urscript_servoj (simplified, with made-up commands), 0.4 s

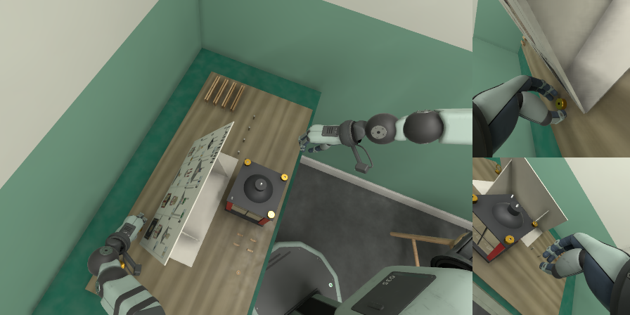R joints 150 28 31 118 15 -6 -42, 494 -98 272, 6 5 -100, 77 64 8, 8, tips 12 29 104, 19 50 105, 5 50 105, -8 34 55. L joints 90 47 31 43 -10 -44 -98, 596 453 30, 15 12 -98, -59 81 0, 31, tips 13 -17 104, 20 -61 105, 5 -61 105, -8 -34 55. Torso joints 725. Base. Camera 388 274 880, 28 -27 -92, -53 -85 8
right: servoj([2.6234, 0.4974, 0.5391, 2.0650, 0.2663, -0.1088, -0.7329])
right: rq_move(230)
right: set_thumb([0.012, 0.029, 0.104])
right: set_index([0.019, 0.050, 0.105])
right: set_middle([0.005, 0.050, 0.105])
right: set_ring([-0.008, 0.034, 0.055])
left: servoj([1.5741, 0.8142, 0.5436, 0.7495, -0.1683, -0.7728, -1.7123])
left: rq_move(157)
left: set_thumb([0.013, -0.017, 0.104])
left: set_index([0.020, -0.061, 0.105])
left: set_middle([0.005, -0.061, 0.105])
left: set_ring([-0.008, -0.034, 0.055])
set_torso([0.725])
set_base([0.000, 0.000, 0.0000])

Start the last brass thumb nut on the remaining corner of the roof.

right: servoj([2.6226, 0.4964, 0.5396, 2.0641, 0.2663, -0.1091, -0.7324])
right: rq_move(229)
right: set_thumb([0.013, 0.029, 0.104])
right: set_middle([0.005, 0.050, 0.106])
left: servoj([1.5189, 0.7981, 0.5748, 0.6951, -0.1846, -0.7858, -1.7055])
left: rq_move(199)
left: set_thumb([0.013, -0.024, 0.105])
left: set_index([0.020, -0.053, 0.105])
left: set_middle([0.005, -0.053, 0.105])
set_base([0.000, 0.000, 0.0001])
